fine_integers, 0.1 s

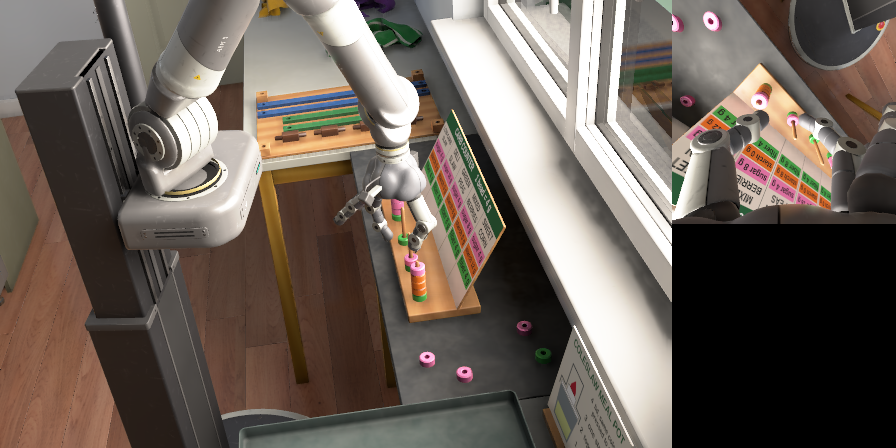R 422 69 152, 1 0 -100, -83 56 -1, 40, tips 0 -33 176, 30 124 157, 0 31 178, -30 124 157. Camera 531 -1227 1083, -14 81 -56, 99 10 -11
42210,6885,15181,-14658,27698,-44,4002,0,-3268,17592,3034,12430,15720,0,3064,17842,-3034,12449,15724

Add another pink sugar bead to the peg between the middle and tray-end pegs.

44111,2097,15572,-14667,27765,12,4009,0,-3284,17587,3034,12408,15744,0,3070,17835,-3034,12441,15743
